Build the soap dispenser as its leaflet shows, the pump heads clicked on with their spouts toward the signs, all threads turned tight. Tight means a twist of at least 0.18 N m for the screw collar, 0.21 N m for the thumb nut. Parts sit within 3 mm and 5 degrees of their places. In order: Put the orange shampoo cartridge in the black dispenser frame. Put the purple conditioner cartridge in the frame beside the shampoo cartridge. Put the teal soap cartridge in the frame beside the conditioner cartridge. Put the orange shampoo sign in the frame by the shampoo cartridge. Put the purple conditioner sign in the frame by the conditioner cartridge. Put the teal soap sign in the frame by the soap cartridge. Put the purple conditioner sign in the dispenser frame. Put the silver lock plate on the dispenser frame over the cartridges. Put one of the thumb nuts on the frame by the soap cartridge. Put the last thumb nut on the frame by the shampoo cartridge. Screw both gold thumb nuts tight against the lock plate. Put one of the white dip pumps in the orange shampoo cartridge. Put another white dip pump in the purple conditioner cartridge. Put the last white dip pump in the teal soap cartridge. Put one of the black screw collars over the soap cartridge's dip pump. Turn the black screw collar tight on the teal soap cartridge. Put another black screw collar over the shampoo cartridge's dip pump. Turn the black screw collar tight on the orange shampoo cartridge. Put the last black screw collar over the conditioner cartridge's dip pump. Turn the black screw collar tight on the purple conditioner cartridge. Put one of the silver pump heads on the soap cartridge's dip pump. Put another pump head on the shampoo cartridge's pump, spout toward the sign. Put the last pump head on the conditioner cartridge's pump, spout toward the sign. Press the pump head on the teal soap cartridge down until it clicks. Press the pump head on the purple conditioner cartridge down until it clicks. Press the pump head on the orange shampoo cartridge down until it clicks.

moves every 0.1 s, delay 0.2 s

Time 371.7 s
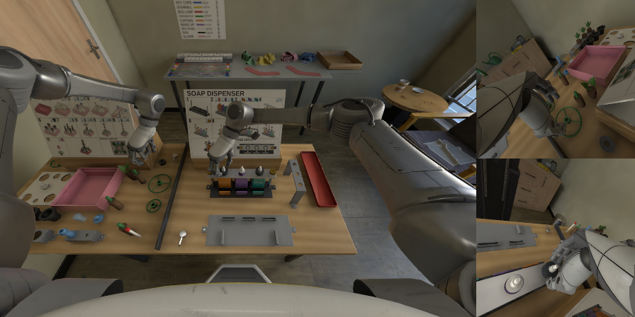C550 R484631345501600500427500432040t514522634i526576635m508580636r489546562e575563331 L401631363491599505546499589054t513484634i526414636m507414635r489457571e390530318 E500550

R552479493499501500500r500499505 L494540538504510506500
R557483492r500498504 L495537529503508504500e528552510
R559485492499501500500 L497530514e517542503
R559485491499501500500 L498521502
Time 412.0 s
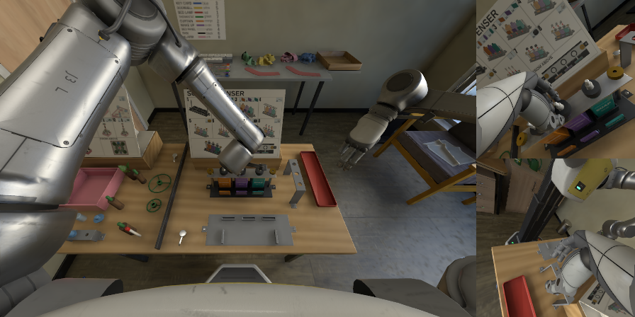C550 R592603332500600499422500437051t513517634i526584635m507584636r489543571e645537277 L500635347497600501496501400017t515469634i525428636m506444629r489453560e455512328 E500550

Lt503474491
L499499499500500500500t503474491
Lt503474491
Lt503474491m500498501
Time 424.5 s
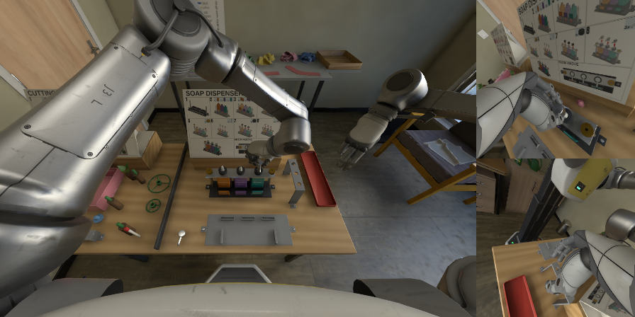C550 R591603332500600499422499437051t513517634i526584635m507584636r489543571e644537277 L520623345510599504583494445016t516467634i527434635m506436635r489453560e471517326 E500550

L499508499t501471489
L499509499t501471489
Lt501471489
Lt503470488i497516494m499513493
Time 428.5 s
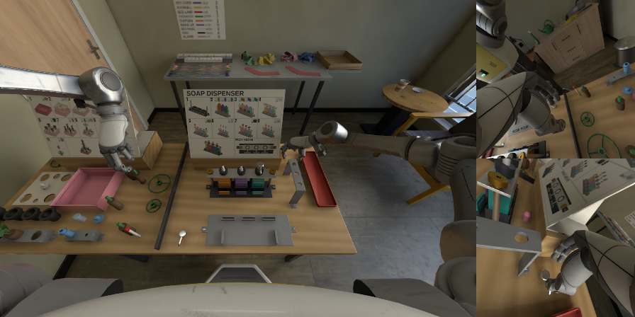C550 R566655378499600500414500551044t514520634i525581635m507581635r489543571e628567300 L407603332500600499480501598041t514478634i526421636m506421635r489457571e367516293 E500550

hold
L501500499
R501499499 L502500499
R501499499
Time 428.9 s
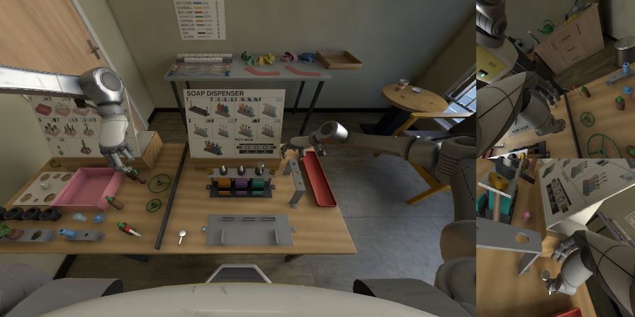C550 R566655378499600500414500551044t514520634i525581635m507581635r489543571e628567301 L407603333500600500480500598041t514478634i526421636m506421635r489457571e367516294 E500550

hold
L500499499
R500499499
R500503499t501504500i500496500m500497500
R501509499t501505500i500495500m500496500
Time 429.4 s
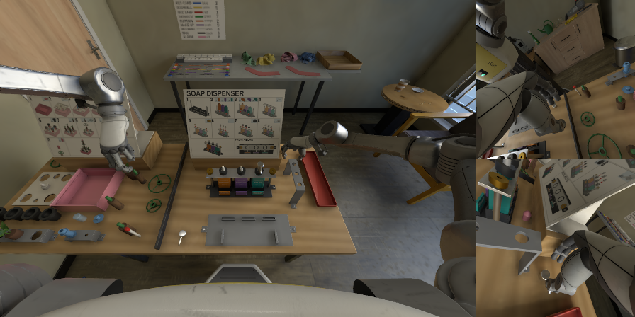C550 R567655378499600500414500551044t514520634i525581635m507581635r489543571e628567300 L407603333500600500480500598041t514478634i526421636m506421635r489457571e367516294 E500550

R501514499500499499500t501505500i500495500m500495500
R501517499t501504500i500495500m500496500
R500516499t501503500i500495500m500496500
R499515498t500503500i500495500m500496500
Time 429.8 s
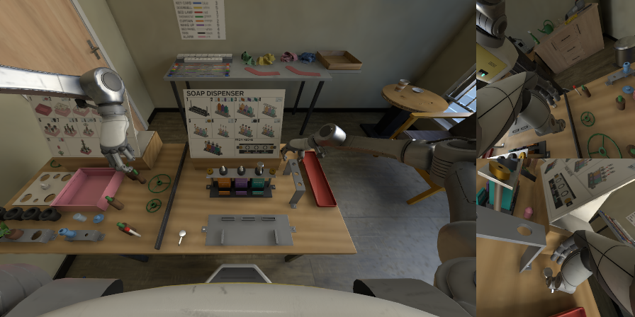C550 R567659378500600500414500551035t514525634i525576635m507577635r489543571e627570301 L407603333500600500480500598041t514478634i526421636m506421635r489457571e367516294 E500550

R500511498t500503500i500495500m500496500
Rt501503500i500495500m500496500
Rt501503500i500495500m500496500
Rt501504500i500495500m500496500
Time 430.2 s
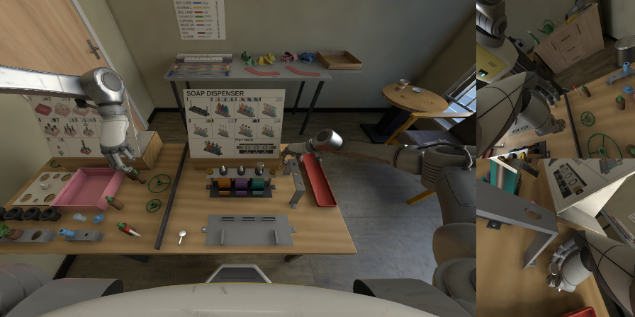C550 R567665378500600500414500551026t515529634i525569636m507572635r489543571e625575301 L407603333500600500480500598041t514478634i526421636m506421635r489457571e367516294 E500550

Rt500499500i500499500m500496500
Rm500496500
Rm500495500
Rm500498500
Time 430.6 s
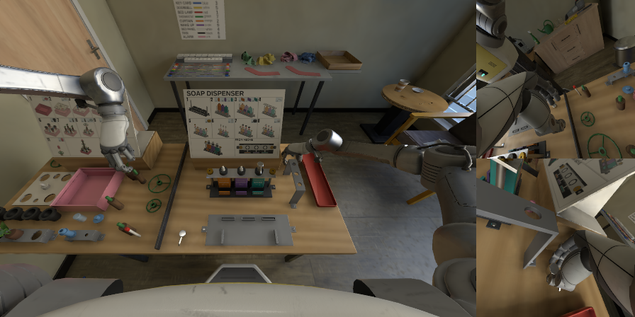C550 R567665378500600500414500551022t515529634i525567636m506567635r489543571e625575301 L407603333500600500480500598041t514478634i526421636m506421635r489457571e367516294 E500550

Rt501511498i500494498m500497498r500500499
Rt502518495i499491497m500495497r500500497
Rt501514497i499493498m500496498
R500494499t501516496i498492498m500494498r500500497
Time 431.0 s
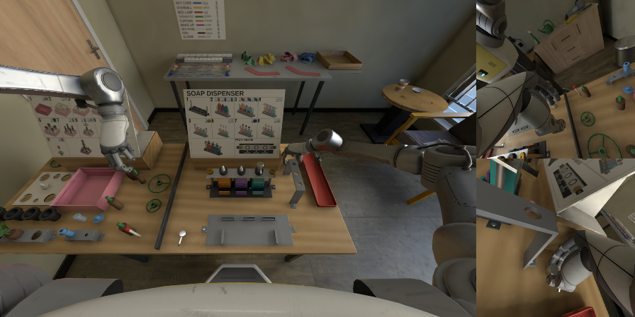C550 R567665378500600500414500551020t515529634i526565635m507565635r489543571e625575301 L407603333500600500480500598041t514478634i526421636m506421635r489457571e367516294 E500550

R500483499t501518495i498490497m500492497r500500497
R500469499t501518495r500500497
R500456499t501518495i499489496m499491496r500500497
R500447499t502520494i498488496r500501497
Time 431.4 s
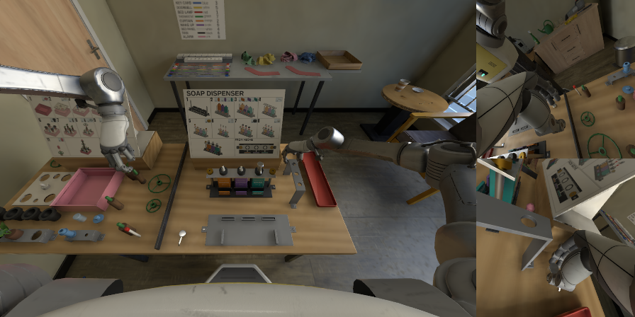C550 R567661378500600500414500551018t515531634i525565636m507565635r489543567e626573301 L407603333500600500480500598041t514478634i526421636m506421635r489457571e367516294 E500550

R499443498500498500500t502523493i498487495m499489495r500501497
R497444493500491500500t502525492i497486495m500489495r500501497
R493445485499482500500t502526491m500488495
R490453478499471500500t502526491r500501498
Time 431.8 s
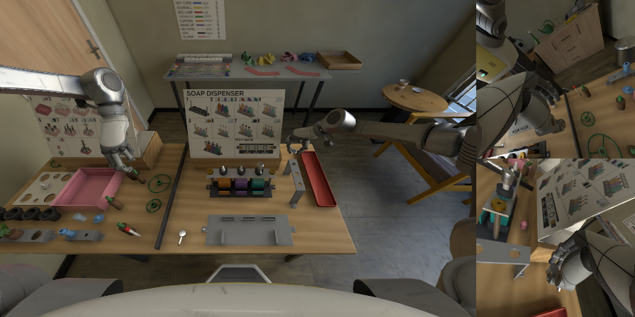C550 R567638378501600501413500548017t515531634i526565635m506565635r489544563e630558300 L407603333500600500480500598041t514478634i526421636m506421635r489457571e367516294 E500550

R486465472499462500500t502526491
R484477469499457501500t502526491r500502499
R483486468499455501500t502526491e484500519
R482491469499454500500t502526491
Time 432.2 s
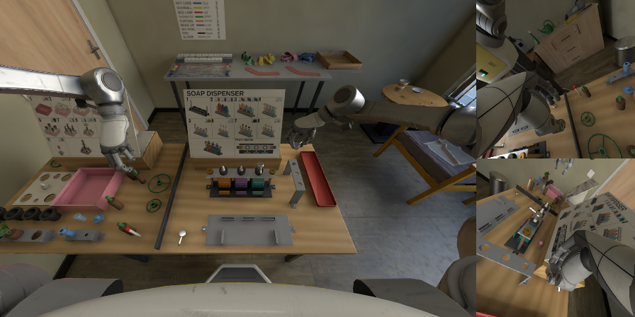C550 R562621368501600501400501505017t515531634i526565635m507565635r489545561e631550299 L407603333500600500480500598041t514478634i526421636m506421635r489457571e367516294 E500550

R480494472499455500500t502526491
R478496476499455500500t502526491
R476497479499455499500t502526491
R473497482499455499500t502526491
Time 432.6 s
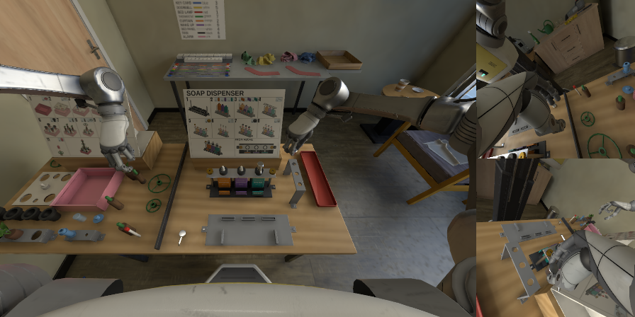C550 R554617356500600502418501442017t515531634i526565635m507565635r489547560e625549306 L407603333500600500480500598041t514478634i526421636m506421635r489457571e367516294 E500550

R471498485499455500500t502526491
R470498487499455500500t502526491
R469498489499456499500t502526491
R468498491499455499500t502526491
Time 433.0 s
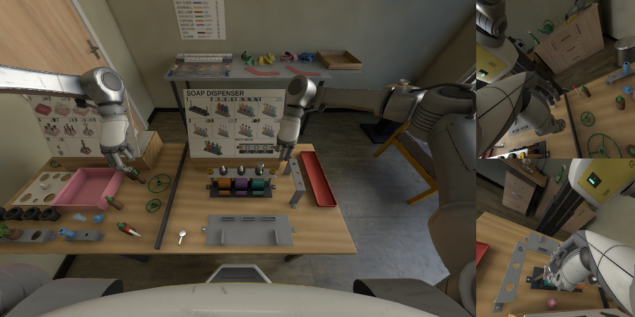C550 R543616349499600501471501404017t515531634i526565635m507565635r489547560e610549318 L407603333500600500480500598041t514478634i526421636m506421635r489457571e368516294 E500550

R467499493499455500500t502526491e445488523
R466499494500456500500t502526491e442475519
R466499495500456500500t502526491e439469515
R466499497500456500500t502526491e441468509
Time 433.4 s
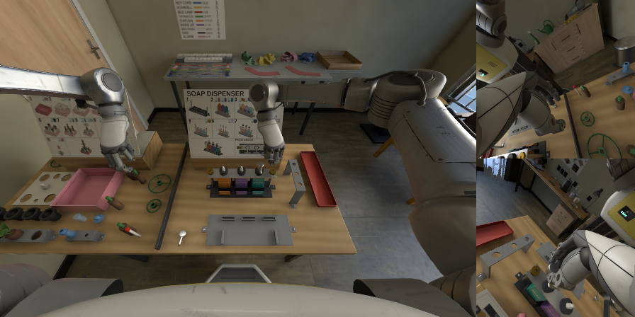C550 R529616346499600500537500407017t515531634i526565635m507565635r489547560e590547328 L407604332500600500480500598041t514478634i526421636m506421635r489457571e368517294 E500550

R466498498501456500500t502526491e446476505
R466499498501456500500t502526491e447478501
R466499499500456500500t502526491e450479498
R466498499500456500500t502526491e456483496
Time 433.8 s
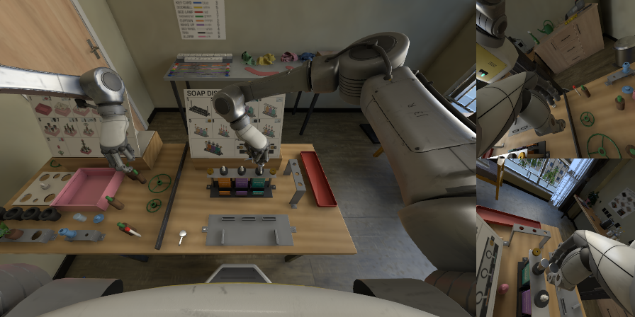C550 R514616346499600500586500449017t515531634i526565635m507565635r489547560e566533333 L408603333500600500480500598041t514478634i526421636m506421635r489457571e368516294 E500550

R465499498501456501500t502526491e464488495
R465499498501456501500t502526491e469489494
R465499499500456501500t502526491e473487493
R467501499500459501500t502526491e479491494
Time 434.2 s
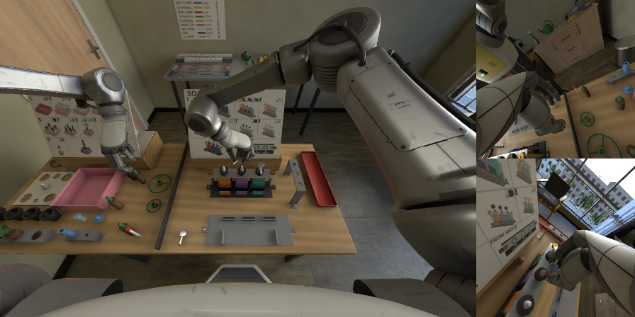C550 R499616346500600499599500513017t515531634i526565635m507565635r489547560e548525332 L408604333500600500480500598041t514478634i526421636m506421635r489457571e368516294 E500550

R471506498501463501500t502526491
R479511498501473501500t502526491
R491515499500487501500t502526491
R499513499500497501500t501526491i497485495
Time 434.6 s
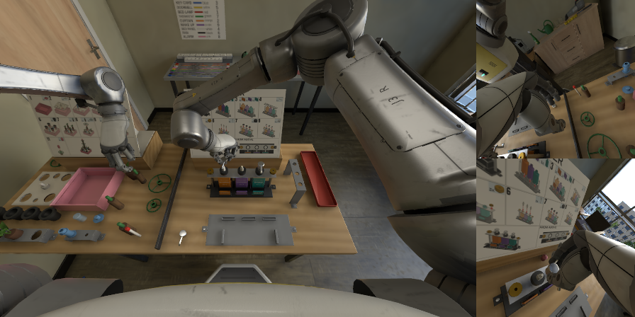C550 R485618346501600499575500566017t515531634i526565635m507565635r489547560e538521329 L408603333500600500480500598041t514478634i526421636m506421635r489457571e368516294 E500550

R502506499t501523492i498487495m500490495
Rt500518495i498489497m500492497
Rt500518495i498489496
Rt500518495
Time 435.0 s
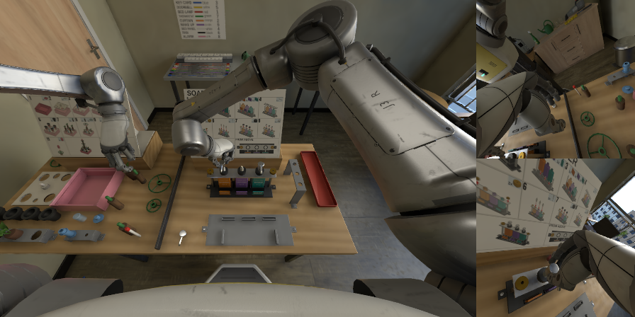C550 R484622346500600499571500570017t515531634i526565636m507565635r489547560e536523329 L408603333500600500480500598041t514478634i526421636m506421635r489457571e368516294 E500550

R501499499t500519494
Rt501519494
Rt501519494
Rt501519494
R502499499t501519494
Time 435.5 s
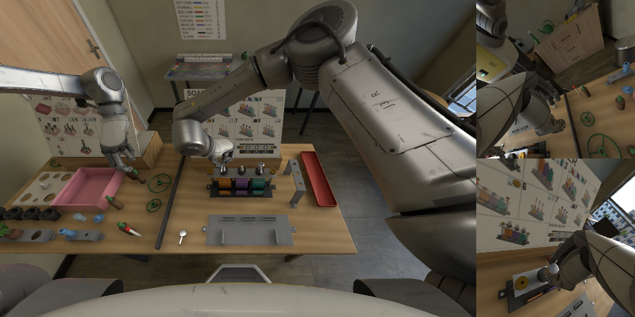C550 R484622346500600499571501570018t515531634i525565636m507565635r489547560e536523329 L408603333500600500480500598041t514478634i526421636m506421635r489457571e368516294 E500550

Rt501519494
Rt501519494
Rt501519494
Rt501519494
R502499499t501520494m499492496
R503500498503500500500t501522494i498488496m499491496
R504500498505500500500t501522494
R503502498t501522493
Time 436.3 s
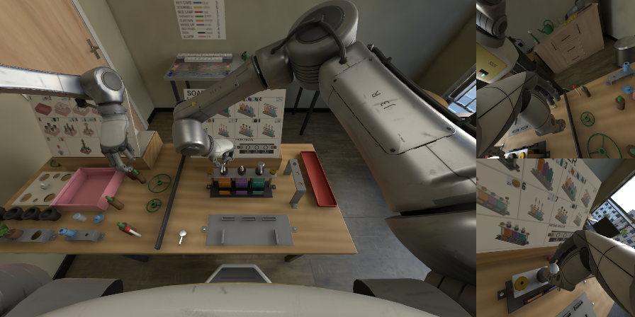C550 R484622346500600499571501570018t515531634i525565636m507565635r489547560e537523329 L408603333500600500480500598041t514478634i526421636m506421635r489457571e368516294 E500550

R502505499t501522493
R501507499t501522493
R501507499t501521493
R501508499t501523492i498487495m500490495
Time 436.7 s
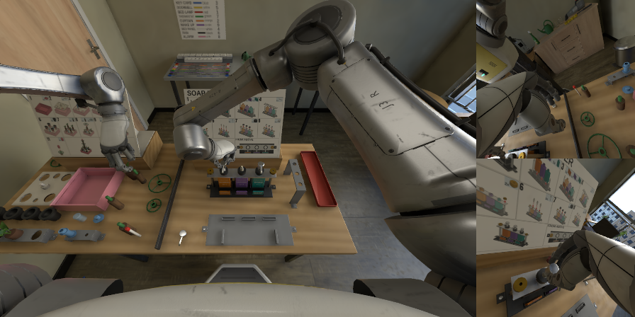C550 R485623346500600504571497570018t515531634i526565636m506565635r489547560e536524329 L408603333500600500480500598041t514478634i526421636m506421635r489457571e368516294 E500550

R502509499t501526491i497486495m500489495
R502508499t502529490i497484494m500488495
Rt503531488m499487494
Rt503531488
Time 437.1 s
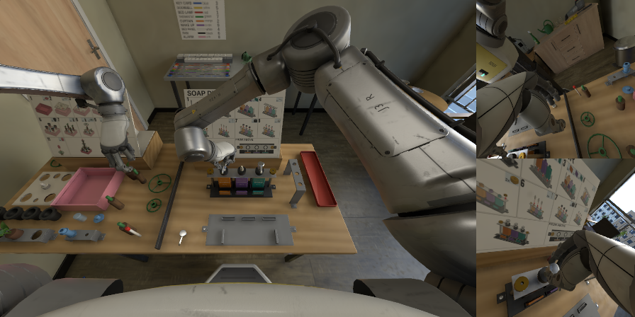C550 R485625346500600504571497570017t515531634i526564635m507564634r489547560e535525330 L408603333500600500480500598041t514478634i526421636m506421635r489457571e368516295 E500550

Rt503531488
Rt502523492i498488496m500491496
R502505499t501508498i499496499m500497499
R501502499t500499500i500501500m501500500
R501500499m500501500
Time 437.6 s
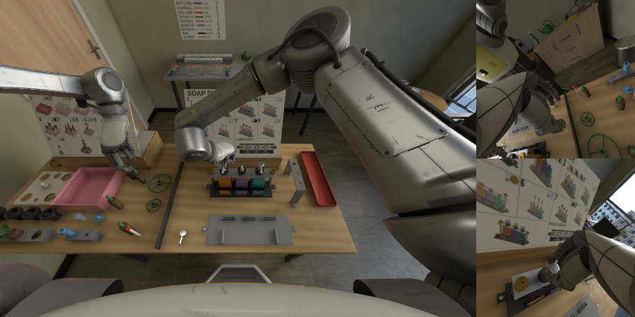C550 R485625347500600504571497570017t515531634i526564635m506564634r489547560e535525330 L408603333500600500480500598041t514478634i526421636m506421635r489457571e368516295 E500550

R501499499i500501500m500501500
R501498498t500500499i500501500m500501500
R501496498t500498500i500503500m500503500
R501488499t499494500i499509499m500509500r500499503
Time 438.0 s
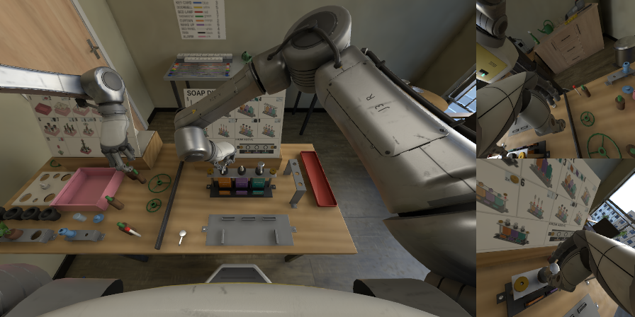C550 R485625346500600504571498570021t515529634i526566636m506566634r489547560e535525329 L408603333500600500480501598041t514478634i526421636m506421635r489457571e368516294 E500550

R500479496500502500500t498491500i499513499m500513500r500499506
R496478480500514501500t498490500i499513500m500513501
R491484462499527501500t498489500i500512500m500512501r500499506
R486493449498536501500t498490500i500510500m500510500r500498505
